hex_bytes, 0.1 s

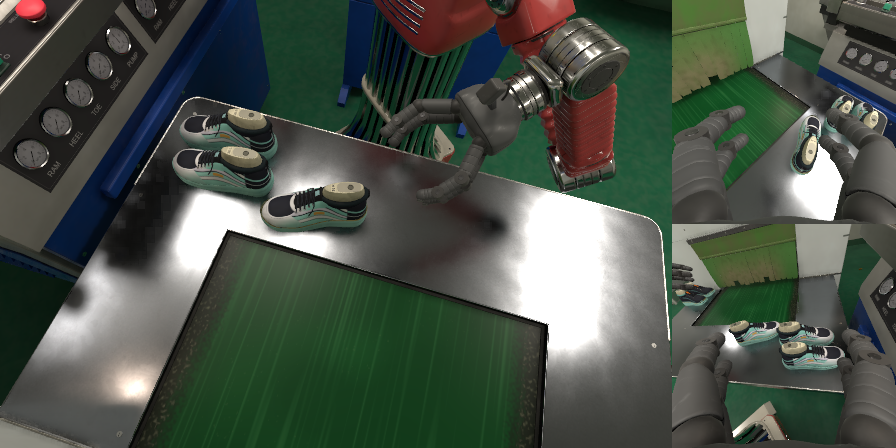R -153 432 667, -5 49 -87, -98 17 14, 126, tips 18 -74 147, 18 74 147, -18 74 147, -18 -74 147. L 126 438 284, -79 53 -32, -42 -8 91, 91, tips 18 55 147, 18 -52 147, -18 -52 147, -18 52 147. Camera 753, 4 92 40, 100 -4 0

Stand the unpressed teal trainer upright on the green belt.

80080080080080080000080080080080080080080080080080080080076286A89E7907758994F980082E8008007F18008007F180080080F800
